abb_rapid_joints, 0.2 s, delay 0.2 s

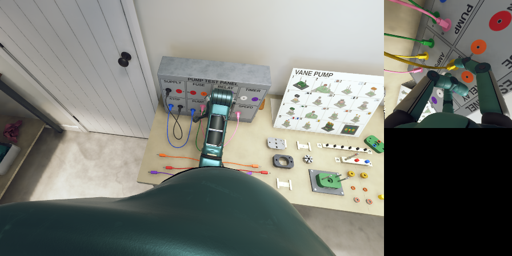R joints -7 18 101 0 -108 -2, 599 70 1032, 78 12 -62, 61 10 79, 35, tips 0 29 107, 20 12 152, -21 12 153. Torso joints 811. Base. Head 18 61. Camera 93 21 1688, 47 15 -87, 32 -95 0
MoveAbsJ [-7.2,18.3,101.2,0.4,-107.8,-1.7], vmax, fine, tool0;
g_MoveTo 34.5;
Set_thumb [0.0,29.3,106.8];
Set_index [20.4,11.8,152.3];
Set_middle [-20.6,11.9,152.6];
Set_torso [811.0];
Set_base [0.0,0.0,0.0];
Set_head [18.4,60.5];

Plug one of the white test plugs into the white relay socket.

MoveAbsJ [0.1,7.7,116.6,4.1,-111.2,-13.9], vmax, fine, tool0;
g_MoveTo 34.3;
Set_thumb [0.0,30.0,105.9];
Set_index [20.1,12.2,152.3];
Set_middle [-20.4,11.5,152.0];
Set_head [18.3,60.5];
